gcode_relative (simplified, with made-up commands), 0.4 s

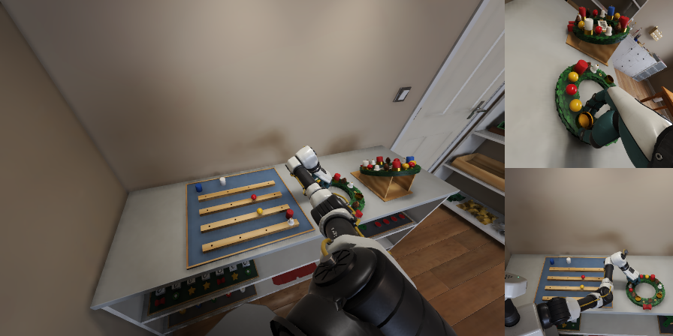R 299 -732 864, 0 0 -100, -71 -70 0, 31, tips 15 21 124, 24 68 126, 6 67 125, -10 43 56, -22 42 51. Base. Camera 70 -65 1473, 58 -52 -63, -66 -75 2

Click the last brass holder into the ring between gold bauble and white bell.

G91 G1 X1.3 Y0.5 Z12.2 A0.0 B0.0 C0.0 S70.4
M100 (thumb) 0.1 -17.1 0.1
M100 (index) 0.3 22.3 -0.3
M100 (middle) 0.0 21.3 0.2
M100 (ring) 0.1 -1.8 5.6
M100 (little) -0.2 -0.8 3.9
